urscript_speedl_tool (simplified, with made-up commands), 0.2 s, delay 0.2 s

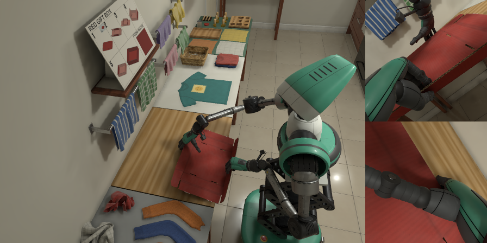R -20 1292 1132, 15 99 3, -98 15 -14, 66, tips 122 1 31, 23 80 105, 4 84 111, -13 78 106, -32 97 106. L 193 1279 965, -42 89 17, 81 46 -36, 0, tips 16 -34 123, 24 -47 124, 4 -46 125, -13 -47 122, -27 -49 109. Base. Camera 1303, -4 68 73, 100 6 0

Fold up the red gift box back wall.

right: speedl(in_tool([0.000, 0.000, 0.000, 0.00, 0.00, 0.00]), a=5)
right: rq_move(81)
right: set_thumb([0.000, 0.000, 0.000])
right: set_index([0.000, 0.000, 0.000])
right: set_middle([0.000, 0.000, 0.000])
right: set_ring([0.000, 0.000, 0.000])
right: set_little([0.000, 0.000, 0.000])
left: speedl(in_tool([0.001, -0.004, -0.002, -0.10, 0.02, 0.04]), a=5)
left: rq_move(255)
left: set_thumb([0.000, 0.000, 0.000])
left: set_index([0.000, 0.016, -0.008])
left: set_middle([0.000, 0.006, -0.004])
left: set_ring([0.000, 0.000, 0.000])
left: set_little([0.000, 0.000, 0.000])
set_base([0.000, 0.000, 0.00])
